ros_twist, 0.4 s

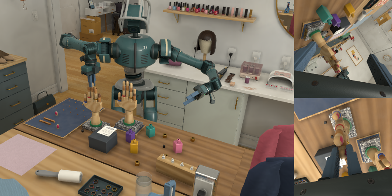R 505 -248 290, 1 1 -100, -82 57 0, 15. L 545 304 212, 37 -85 -38, 72 0 70, 100. Base. Camera 2016 -13 960, -89 5 -45, 4 100 3

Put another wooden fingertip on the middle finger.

right_twist: {linear: {x: -0.001, y: -0.001, z: -0.001}, angular: {x: -0.01, y: 0.01, z: 0.00}}
right_gripper: {position: 0.029}
left_twist: {linear: {x: 0.000, y: 0.000, z: 0.000}, angular: {x: 0.00, y: 0.00, z: 0.00}}
left_gripper: {position: 0.100}
cmd_vel: {linear: {x: 0.000, y: 0.000}, angular: {z: 0.000}}
